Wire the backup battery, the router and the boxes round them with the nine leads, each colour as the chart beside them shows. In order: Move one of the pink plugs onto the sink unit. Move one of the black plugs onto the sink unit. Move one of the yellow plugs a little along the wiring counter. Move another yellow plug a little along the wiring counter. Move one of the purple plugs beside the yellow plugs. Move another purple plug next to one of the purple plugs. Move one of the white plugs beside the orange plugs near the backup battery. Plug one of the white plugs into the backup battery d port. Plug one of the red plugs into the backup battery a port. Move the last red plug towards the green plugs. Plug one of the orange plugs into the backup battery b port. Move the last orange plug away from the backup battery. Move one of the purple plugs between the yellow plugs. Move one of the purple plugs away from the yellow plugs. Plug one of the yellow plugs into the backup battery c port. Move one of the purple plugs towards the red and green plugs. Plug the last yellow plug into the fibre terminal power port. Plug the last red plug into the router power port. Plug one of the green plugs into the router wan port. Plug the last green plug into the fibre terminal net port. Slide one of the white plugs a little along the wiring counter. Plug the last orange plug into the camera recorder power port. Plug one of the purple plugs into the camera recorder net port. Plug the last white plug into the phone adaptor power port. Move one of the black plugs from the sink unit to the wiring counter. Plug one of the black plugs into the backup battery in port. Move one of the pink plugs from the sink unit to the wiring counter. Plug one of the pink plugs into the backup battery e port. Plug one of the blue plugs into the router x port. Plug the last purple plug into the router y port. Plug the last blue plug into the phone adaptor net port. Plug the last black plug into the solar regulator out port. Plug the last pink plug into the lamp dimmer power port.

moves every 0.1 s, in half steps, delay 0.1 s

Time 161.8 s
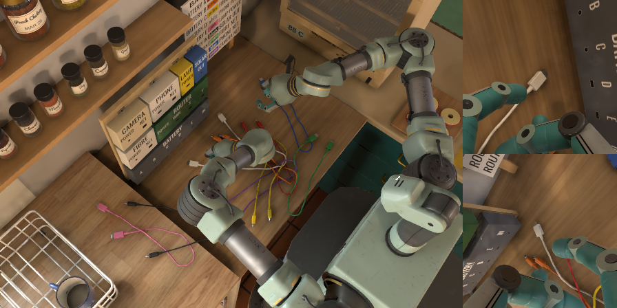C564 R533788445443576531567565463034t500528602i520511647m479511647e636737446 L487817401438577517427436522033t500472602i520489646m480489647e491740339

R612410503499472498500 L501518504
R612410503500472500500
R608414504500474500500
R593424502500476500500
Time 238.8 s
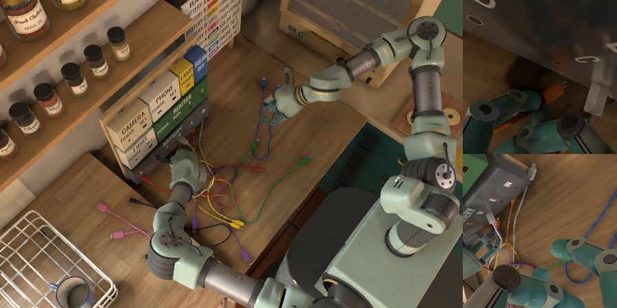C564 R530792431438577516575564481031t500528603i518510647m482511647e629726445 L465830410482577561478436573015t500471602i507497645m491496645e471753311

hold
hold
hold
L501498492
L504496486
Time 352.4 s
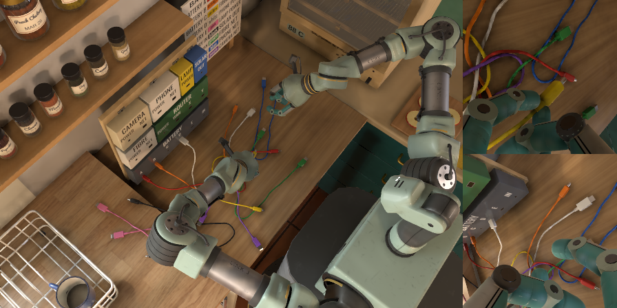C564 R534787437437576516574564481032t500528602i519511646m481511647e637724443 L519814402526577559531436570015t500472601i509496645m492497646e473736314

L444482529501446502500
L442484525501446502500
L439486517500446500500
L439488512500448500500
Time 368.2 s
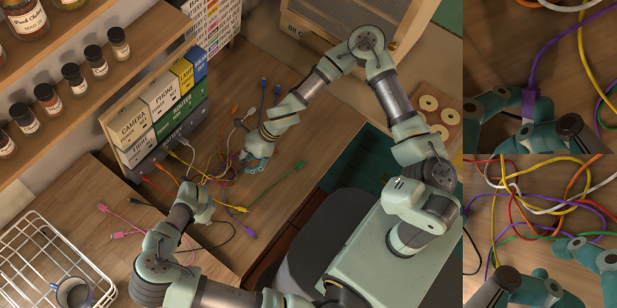C564 R515815397457588479579547539032t500528602i519511646m481511647e592728440 L485830362509598517551480584026t500471602i517485648m509507631e466735294

Lm503488503
Lt500501500m493482511
Lt500500501m492481511
Lm492481511
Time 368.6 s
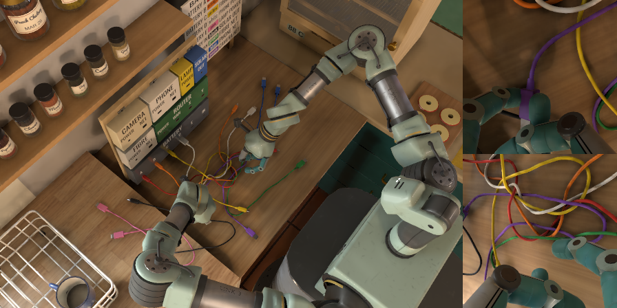C564 R515815397457588479579547539032t500528603i519511646m481511647e592728440 L485829362509598518551480584025t500472601i517483648m509505632e466734294

Lt500500501m492481510
Lt500500501m491481510
Lm491481510
Lt500500499m491480510
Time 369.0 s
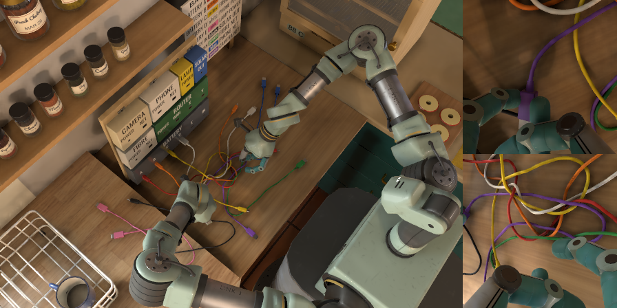C564 R515815397457588479579547539032t500528602i519511646m481511647e592728440 L486829363509598518551480583022t500472602i517482648m503503636e466734294

Lt500500498m492479509
Lm498483505
Lm506488501
Lm512493498
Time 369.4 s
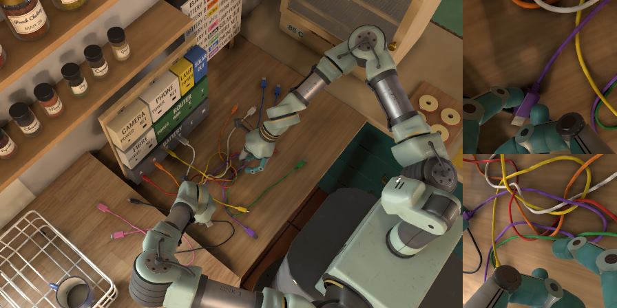C564 R515815397457588479579547539032t500528603i519511646m481511647e592728440 L486829362509598517551480584022t500472600i518484648m495497642e466734294

Lt500500501m517496494
Lm518497492
Lt500500502m519498489
Lm520499488
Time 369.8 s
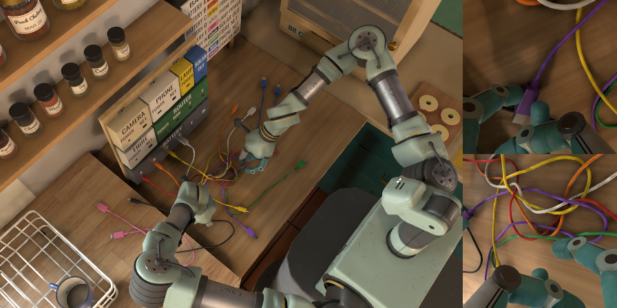C564 R515815397457588479579547539032t500528602i519511646m481511647e592728440 L486829362510598517551480584020t500472601i519485648m500501641e466735294

Lm519497488
Lt500500499m514495490
Lt500500498m505490497
Lm496485505
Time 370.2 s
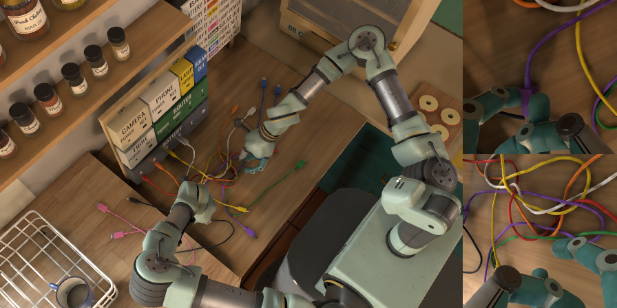C564 R515815397457588479579547539032t500528602i519511646m481511647e592728440 L485829362509598517551480584027t500472600i517484648m512506629e466734294

Lm492483510
Lm491484511
Lt500500501m490484511
Lt500500502m490485511
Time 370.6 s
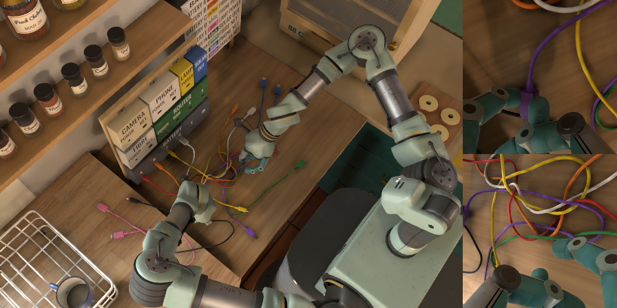C564 R515815397457588479579547539032t500528602i519511646m481511647e592728440 L486829363509598518551480584024t500472600i517483648m507504632e466734294

Lm489485510
Lm490484510
Lm495484507
Lt500500498m505489502
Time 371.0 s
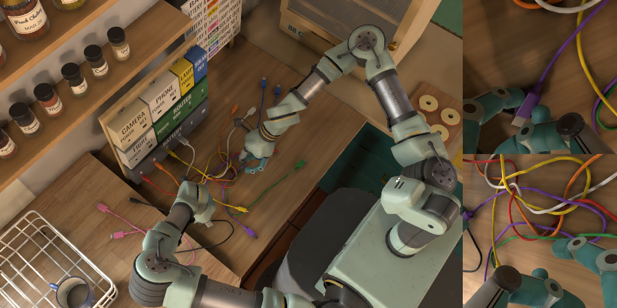C564 R515815397457588479579547539032t500528602i519511646m481511647e592728440 L485829362509598517551480584023t500472602i517485648m494497642e466734294

Lm514494499
hold
hold
hold
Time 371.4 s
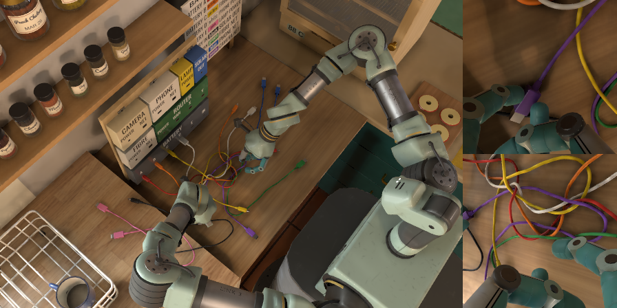C564 R515815397457588480579547539032t500528603i519511646m481511647e592728440 L486829362510598517551480584021t500472600i520485649m498498643e466734294

R500500500i497498501m503498500 Lt500500501
Ri492495501m509495500
Ri492495500 Lt500500502
Ri490494498m510494498
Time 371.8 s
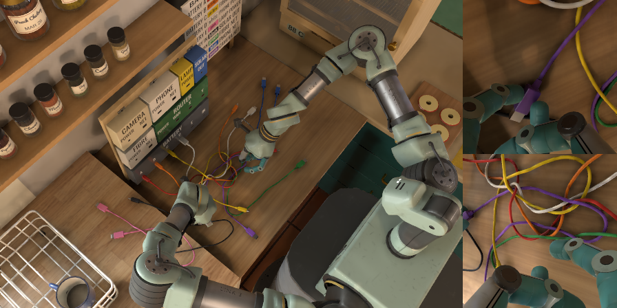C564 R515815397457588479579547539023t500528602i514508647m487507647e592728440 L486829362510598517551480584021t500472601i520485649m498499643e466734294

Ri490494497m509495497
Lt500500498
hold
hold
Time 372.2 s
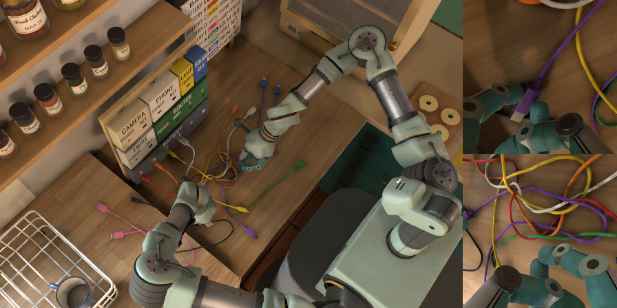C564 R515815397457588479579547539012t500528603i507503646m493503645e592728440 L486829362510598517551480584021t500472601i520485649m498499643e466734294

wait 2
Rt500500498 Lt500500501
Lt500500502
Rt500500498 Lt500500502
hold
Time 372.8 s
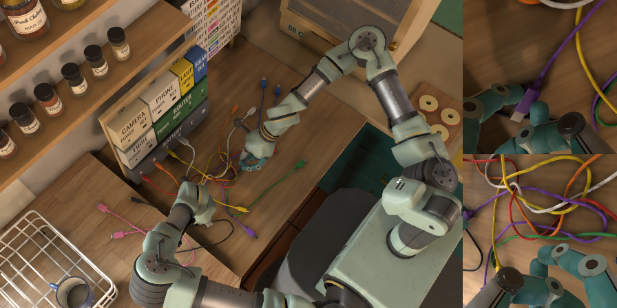C564 R515815397457588479579547539012t500528601i506503646m493503645e592728440 L486829362510598517551480584021t500472601i520485649m498499643e466734294

hold
Rt500500501 Lt500500498
R500500500
Rt500500502
hold
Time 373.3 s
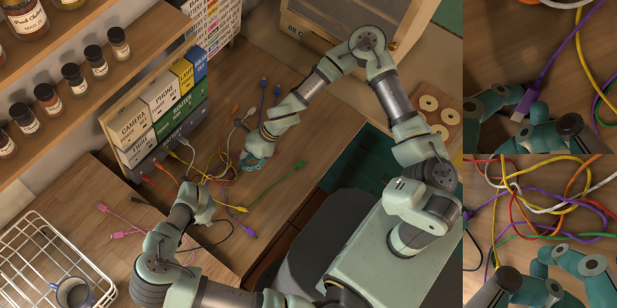C564 R515815397457588480579547539012t500528601i506503646m493503645e592728440 L486829362510598517551480584021t500472600i520485649m498499643e466734294

hold
Rt500500499 Lt500500501
Rt500500498 Lt500500502
Lt500500502
R495502497
R485508492
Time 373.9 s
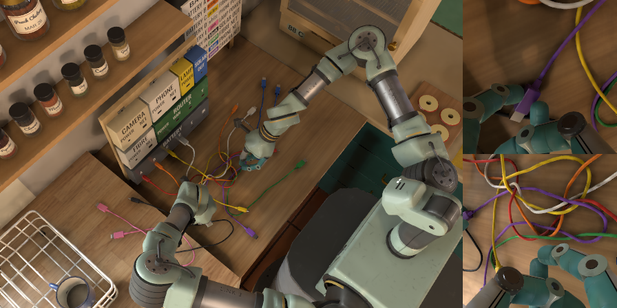C564 R515815397457588479579547539012t500528600i506503646m493503645e592728440 L486829362510598517551480584021t500472602i520485649m498499643e466734294

R473518483t500500501 Lt500500498
R464528478
R462536477t500500502
R470540483500502500500
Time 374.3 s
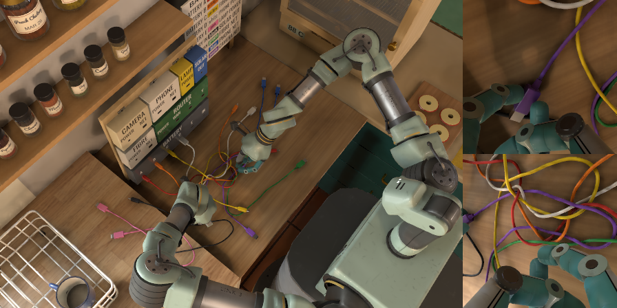C564 R511818395458588479579547539012t500528601i506503646m493503645e586732438 L486829362510598517551480584021t500472600i520485649m498499643e466734294

R480540488
R488538492t500500498 Lt500500501
R492532496500500500500
R495526497 Lt500500502
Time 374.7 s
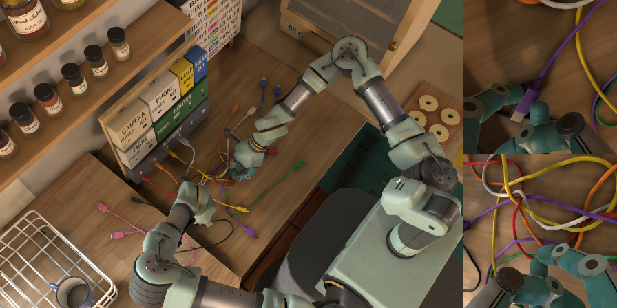C564 R507825392458588480580547538012t500528601i506503646m493503645e582737437 L486829362510598517551480584021t500472601i520485649m498499643e466734294

R497518500
R499510498
Rt500500501 Lt500500498
hold
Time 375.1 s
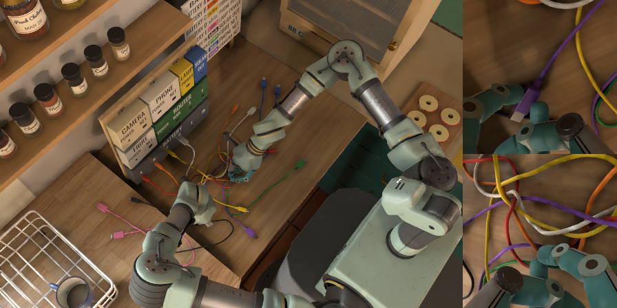C564 R506828392458588480580547538012t500528600i506503646m493503645e581739437 L486829362510598517551480584021t500472602i520485649m498499643e466734294

Rt500500502
hold
hold
Rt500500499 Lt500500501
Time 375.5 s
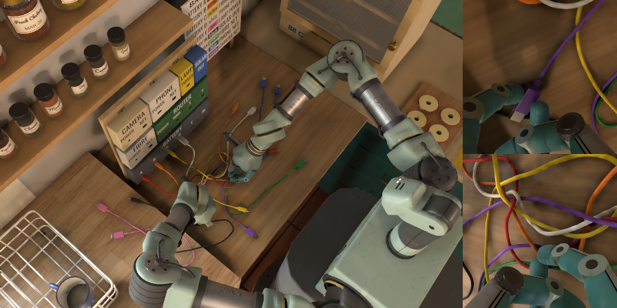C564 R506828392458588480580547538012t500528602i506503646m493503645e581739437 L486829362510598517551480584021t500472600i520485649m498499643e466734294

R502502499t500499498 Lt500500502
R502504499 Lt500500502
R502506499t500500499
R500504500
Lt500500498
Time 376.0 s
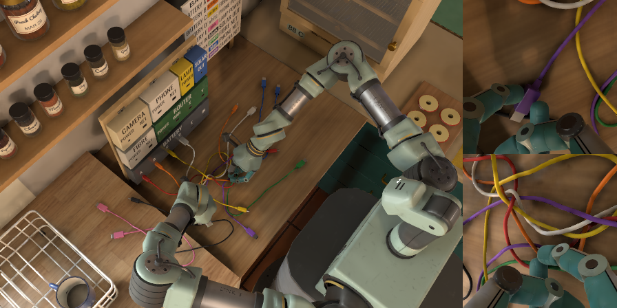C564 R506829392458588480580547538012t500528600i507502646m493502645e581739437 L486829362510598517551480584021t500472602i520485649m498499643e466734294

Rt500500501
Rt500500502
hold
hold
Rt500500498 Lt500500501
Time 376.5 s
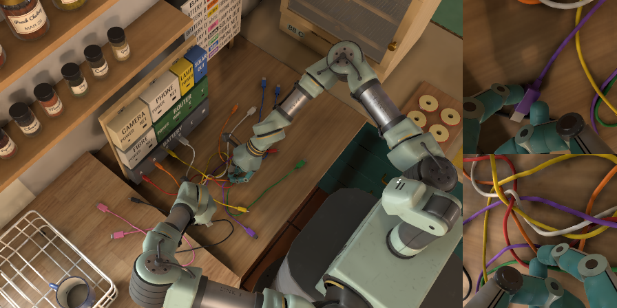C564 R506829392458588480580547538012t500528602i507502646m494502645e581739437 L486829362510598517551480584021t500472600i520485649m498499643e466734294

Lt500500502
L500512500t500500502
R501502502 L499506498
L500498497
Rt500500501 L499490496t500500498
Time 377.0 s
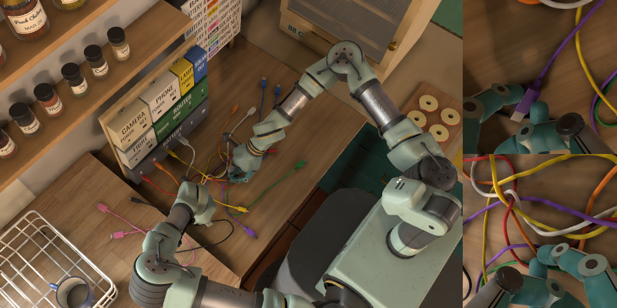C564 R506829392458588480580547538012t500528600i506502645m493501645e581740437 L486829362510598517551480584021t500472602i521486649m498498643e466734293

R502500499 L498482494i493506498
R503500497t500500502 L498478494i492508498
L500478494i491508498m509497496
Li490506499m510499496
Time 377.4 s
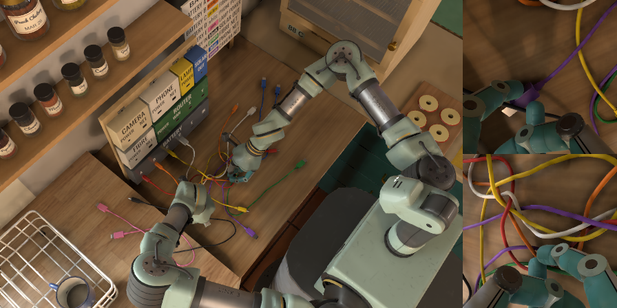C564 R506829393458588480580547538012t500528602i506502645m493501645e581740437 L485827361511598517551480584025t500472600i525489651m499493645e465733292

R503500497t500500498 Lt500500501i491503499m511501496
hold
R502502499
hold
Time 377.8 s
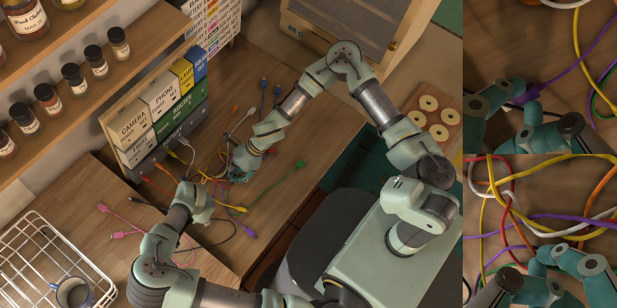C564 R506830392458588480580547538012t500528600i506502645m494501645e581740437 L485826361511598517551480584026t500471601i525490652m500493646e465732291

hold
Rt500500501
R503502497
Rt500500502 L503496500
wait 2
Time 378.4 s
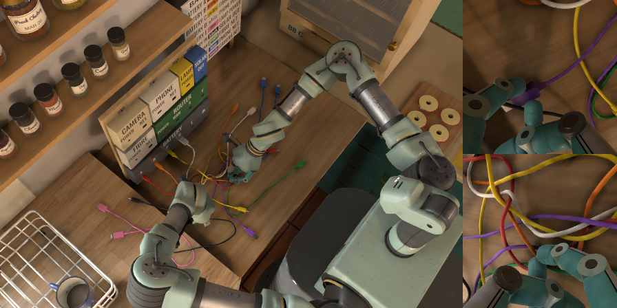C564 R506830392458588480580547538011t500528602i507502645m494501644e581740437 L485826361511598517551480584026t500472601i525490652m500493646e465732291

Rt500500499 L503498500
Rt500500498
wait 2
R502502499 L508496504
Rt500500501 L513492510
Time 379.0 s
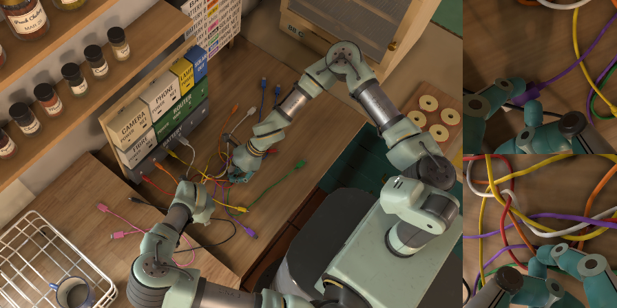C564 R506830392458588479580547538011t500528600i506502645m495500644e581740437 L485826361511598517551480584026t500472601i525490652m500493646e466732292

L522482513
Rt500500502 L523470512
L523456502500496500500
L518448487502492499500
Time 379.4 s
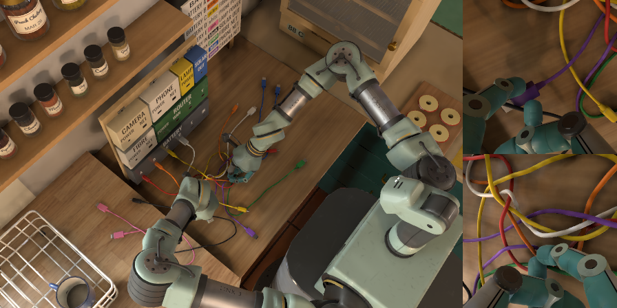C564 R506830392458588479580547538011t500528602i506502645m495500644e581740437 L489822363511598517550480584026t500471601i525490652m501492646e466730293

Rt500500498 L515452462506484498500
L508462438507474496500
L507474421509468495500
L507480415510464497500
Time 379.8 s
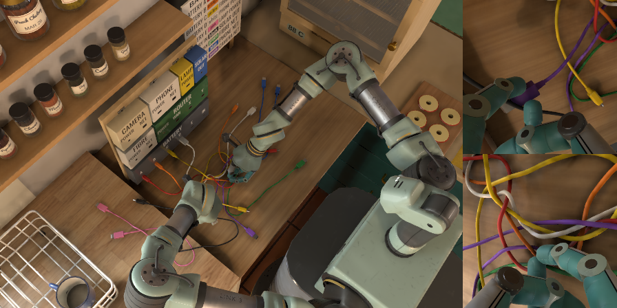C564 R506830392458588479580547538011t500528600i507502645m494500644e581740437 L490816356510597522540476588026t500472601i525490652m501493646e465726283

L511486420510466497500
Rt500500501 L516488426509470498500e495522410
L517494433507474496500
R502500499t500500502 L520496436506476498500
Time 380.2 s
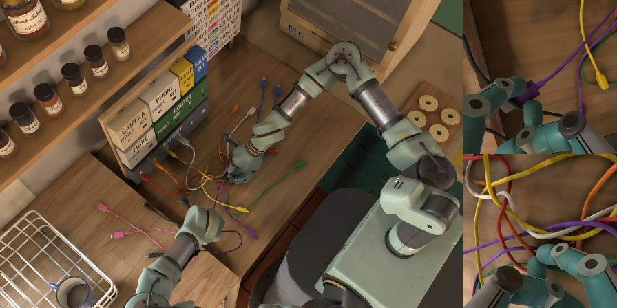C564 R506830392458588479580547538011t500528601i507502645m494500644e581740437 L492814344507596529524471593026t500471601i525491652m501493646e464729267

L519498439506476498500
L521498441507476499500
Rt500500498 L519500448504480499500
L516498457504484499500
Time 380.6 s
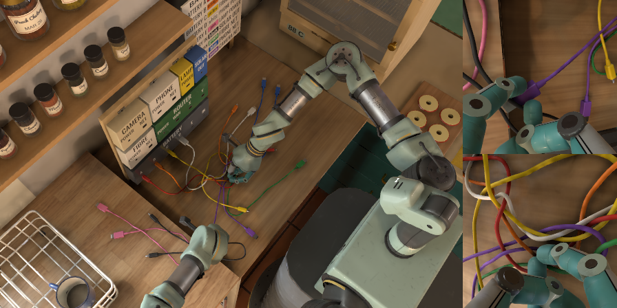C564 R506830392458588479580547538011t500528602i507502646m494500644e581740437 L495814335504594533511467594026t500472601i525492652m501493646e465732256

L511498473
hold
L503498495500498500500
Rt500500501
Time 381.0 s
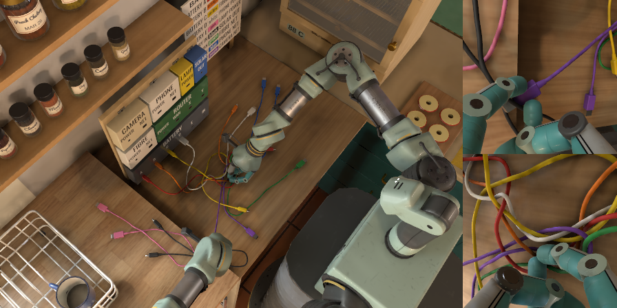C564 R506830392458588480580547538011t500528600i507502646m494500644e581740437 L496814331503594534507466594026t500472601i525492652m501492646e466733252

hold
Rt500500502
Rt500500502
hold
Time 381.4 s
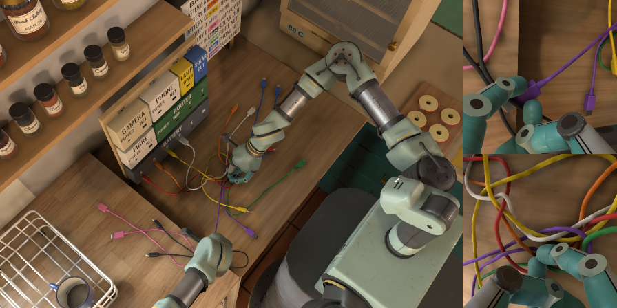C564 R506830392458588480580547538011t500528602i507502646m494500644e581740437 L496814331503594534507466594026t500472601i525492652m501492646e466733252

Rt500500498
hold
hold
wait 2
Rt500500501
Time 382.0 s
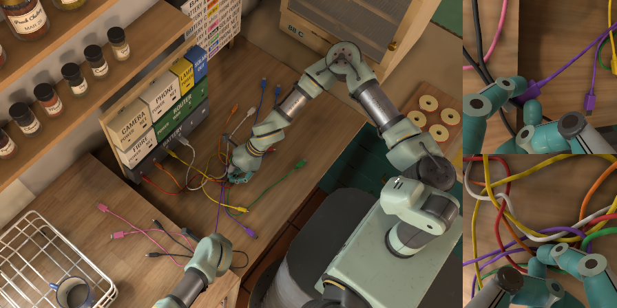C564 R506830392458588480580547538011t500528600i507502646m494500644e581740437 L496814331503594534507466594026t500472601i525492652m501492646e466733252

L503498500501500502500
Rt500500502 L503498503508498501500
Rt500500502 L504500505517498499500
L506500508530498498500
Rt500500498 L506502510540496498500
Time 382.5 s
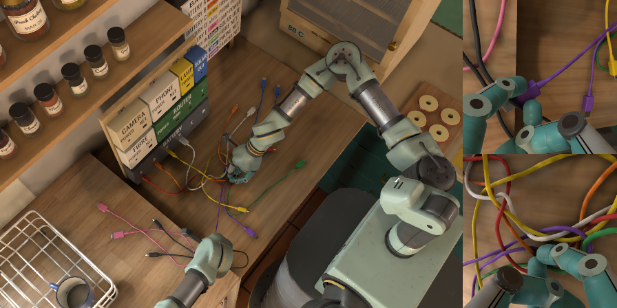C564 R506830392458588479580547538011t500528602i507502646m494500644e581740437 L496814332503592539506461592026t500471601i525492652m501492646e466736248

L509504514547496497500
L509504516550496497500
L509506516550496497500e529582423
L510504515548496499500e533586428
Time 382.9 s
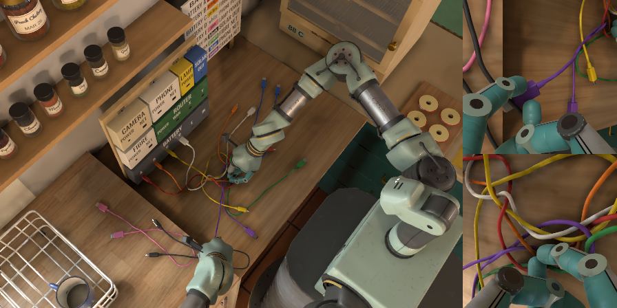C564 R506830392458588480580547538011t500528600i507502646m494500644e581740437 L497815335503580560504440580026t500472601i525492652m501491646e470747237

Rt500500501 L509504511541496499500e532576442
Rt500500502 L508502509533498499500e528562456
Rt500500502 L506502508526498499500e524554464
L506500508523498499500e528560468
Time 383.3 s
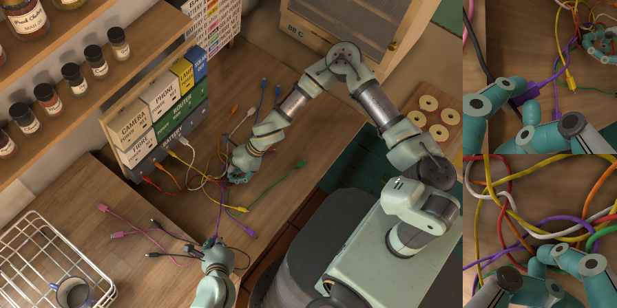C564 R506830392458588480580547538011t500528601i507502646m495500644e581740437 L498815337503565576502424565026t500471601i525492652m501491646e475759228

Rt500500501 L506502508521498500500e533568467
Rt500500498 L506502508521498500500e538574468
L505502506520498499500e543576467
L503500503516498500500e536560475
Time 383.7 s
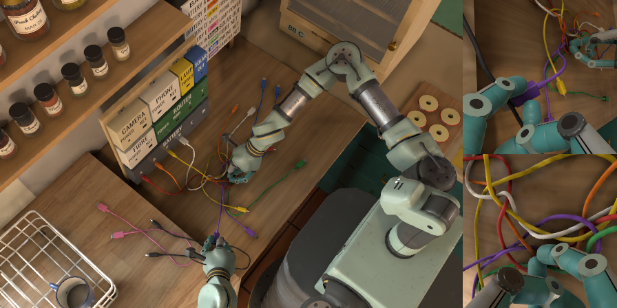C564 R506830392458588480580547538011t500528601i507502646m494500644e581740437 L498816339502555583502417555026t500472601i525492652m501491646e480770223

L503500500510498499500
hold
Rt500500501
hold
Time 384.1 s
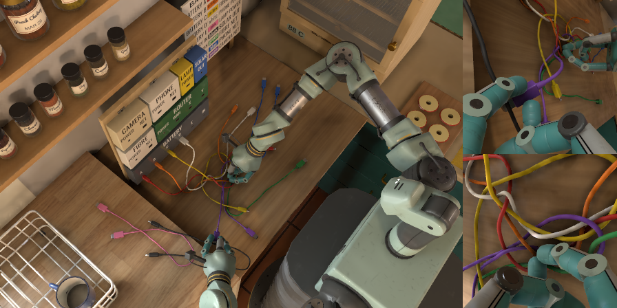C564 R506830392458588480580547538011t500528600i507502646m495500644e581740437 L498816339502551586501414551027t500471601i525492652m501491646e483774221

Rt500500502 L503498500501500502500
hold
hold
Rt500500498
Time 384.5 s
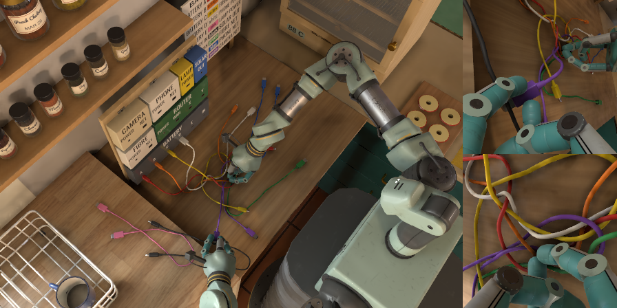C564 R506830392458588480580547538011t500528602i507502646m495500644e581740437 L498816339501550587501413550026t500472601i525492652m501491646e484774220

Rt500499498
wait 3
Rt500501501
hold
Rt500501502
hold
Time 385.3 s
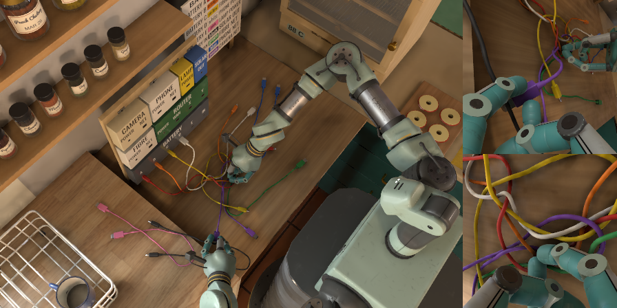C564 R506830392458588480580547538011t500528601i507502646m494500644e581740437 L498816339501550587501413550026t500472601i525492652m501491646e483774220

hold
Rt500499498
hold
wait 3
Rt500500501
